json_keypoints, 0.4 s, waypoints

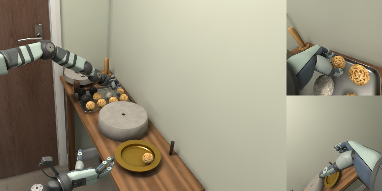R 515 -217 290, 32 95 5, 95 -31 -3, 81, tips 13 -10 103, 18 89 104, 3 90 105, -11 90 102. L 635 584 35, 60 -15 -79, -26 -97 -1, 27, tips 12 -11 104, 13 -66 106, 5 -37 57, -8 -34 52. Base. Camera 520 -959 974, 14 84 -52, 99 -10 9
{"right": {"points": [477.0, -330.2, 284.8, 467.1, -200.7, 292.1, 562.6, -232.3, 288.9], "thumb": [12.5, -10.3, 103.3], "index": [17.8, 89.0, 104.3], "middle": [3.3, 89.6, 105.3], "ring": [-10.6, 89.9, 102.2]}, "left": {"points": [563.4, 601.8, 130.1, 628.8, 560.7, 35.3, 640.9, 606.5, 35.6], "thumb": [12.5, -11.4, 104.4], "index": [12.9, -66.1, 105.6], "middle": [5.3, -36.7, 57.3], "ring": [-8.3, -33.7, 51.6]}, "base": [0.0, 0.0, 0.000]}

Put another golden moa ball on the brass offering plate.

{"right": {"points": [476.8, -330.2, 285.0, 466.9, -200.7, 292.2, 562.3, -232.3, 289.2]}, "left": {"points": [566.7, 588.9, 185.4, 633.0, 553.2, 90.5, 642.4, 584.5, 91.0], "thumb": [12.3, -17.0, 103.5], "index": [13.1, -60.6, 104.9], "middle": [5.3, -36.7, 55.8], "ring": [-8.3, -34.7, 50.3]}, "base": [0.0, 0.1, 0.000]}
